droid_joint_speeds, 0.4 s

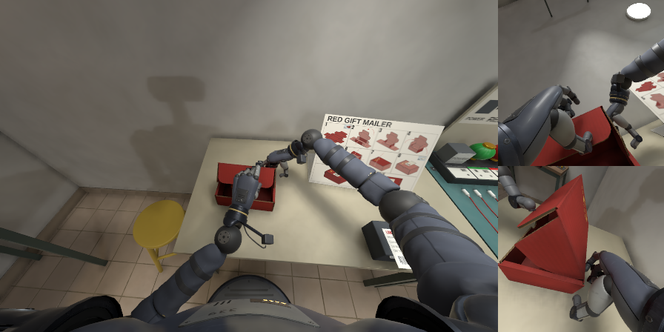R joints 52 30 -57 74 88 -68 -39, 559 -103 841, -19 7 -98, 34 94 0, 34, tips 15 13 109, 15 80 111, 6 44 75, -10 40 66, -21 39 59. L joints -4 12 -46 118 -83 -27 89, 462 -39 971, 83 -39 -39, -41 4 -91, 41, tips 15 -9 117, 15 -86 118, 6 -44 75, -10 -40 66, -22 -39 60. Torso joints 710. Base. Head 0 50. Camera 126 0 1417, 64 0 -77, 0 -100 0

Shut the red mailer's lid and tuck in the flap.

[0.00, 0.00, 0.00, 0.00, 0.00, 0.00, 0.00, 0.64, 0.000, 0.000, 0.000, 0.000, 0.000, 0.000, 0.000, 0.000, 0.000, 0.000, 0.000, 0.000, 0.000, 0.000, 0.000, 0.33, -0.03, -0.12, 0.26, 1.57, -0.80, -1.28, 0.47, -0.002, 0.016, 0.010, 0.000, -0.009, 0.017, 0.000, 0.000, 0.000, 0.000, 0.000, 0.000, 0.000, 0.000, 0.000, 0.000, 0.000, 0.000, 0.000, 0.00, 0.00]
